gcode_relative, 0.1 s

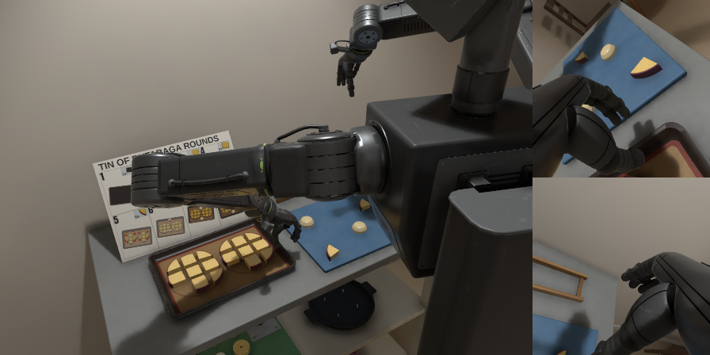R 568 22 430, 0 0 -100, 100 0 0, 81, tips 13 -10 103, 18 89 104, 3 90 105, -11 90 102, -24 88 86. L 385 232 76, 0 0 -100, -38 93 0, 37, tips 12 -15 105, 20 -64 105, 5 -65 106, -8 -34 56, -18 -32 50. Base. Camera -439 359 781, 85 -9 -51, -14 -99 -6

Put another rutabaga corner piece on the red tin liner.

T2 G91 G1 X-1.6 Y-15.2 Z-2.0 A0.1 B0.0 C-4.1 S37.9
